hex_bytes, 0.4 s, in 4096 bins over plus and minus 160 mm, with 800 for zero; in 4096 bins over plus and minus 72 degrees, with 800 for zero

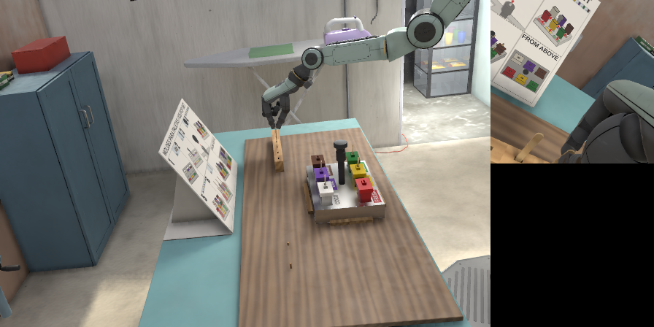R 30 605 1524, -10 99 2, -98 -10 18, 0, tips 20 46 148, 23 62 150, 8 52 86, -13 49 76. Base. Camera 724, -5 44 90, 99 12 0

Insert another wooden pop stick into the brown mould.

8857EF573800800800FFF8008008008008008008008047BC8008047C8800800800
